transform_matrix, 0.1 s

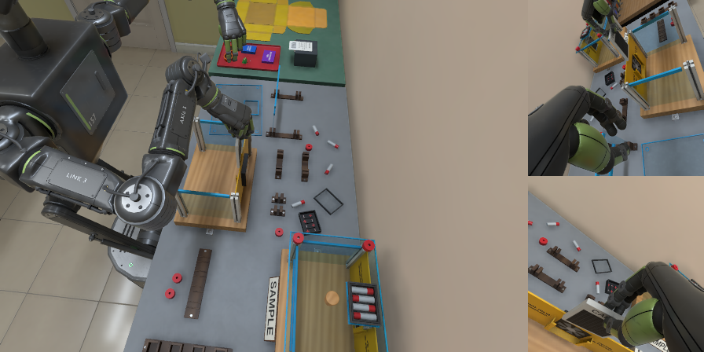R 473 4 297, 2 0 -100, 100 0 2, 3, tips 14 35 124, 23 52 126, 6 54 125, -10 43 56, -22 42 51. L 393 335 312, 4 -8 -100, -42 90 -9, 16, tips 15 -31 124, 24 -63 125, 6 -62 125, -10 -40 66, -22 -39 60. Base. Camera 581 -520 892, -3 55 -83, 99 10 3
right matrix: -0.004 1.000 0.021 0.473 1.000 0.004 -0.001 0.004 -0.001 0.021 -1.000 0.297; gripper: 0.003; thumb: 0.014 0.035 0.124; index: 0.023 0.052 0.126; middle: 0.006 0.054 0.125; ring: -0.010 0.043 0.056; little: -0.022 0.042 0.051
left matrix: -0.906 -0.421 0.037 0.393 -0.422 0.903 -0.080 0.335 0.000 -0.088 -0.996 0.312; gripper: 0.016; thumb: 0.015 -0.031 0.124; index: 0.024 -0.063 0.125; middle: 0.006 -0.062 0.125; ring: -0.010 -0.040 0.066; little: -0.022 -0.039 0.060
base: 0.000 0.000 0.000

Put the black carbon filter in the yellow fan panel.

right matrix: -0.006 1.000 0.016 0.463 1.000 0.006 0.001 0.008 0.001 0.016 -1.000 0.268; gripper: 0.000; thumb: 0.016 0.048 0.119; index: 0.022 0.045 0.123; middle: 0.005 0.048 0.122; ring: -0.010 0.043 0.055; little: -0.021 0.041 0.051
left matrix: -0.906 -0.421 0.037 0.394 -0.422 0.903 -0.080 0.335 0.000 -0.088 -0.996 0.312; little: -0.021 -0.039 0.060
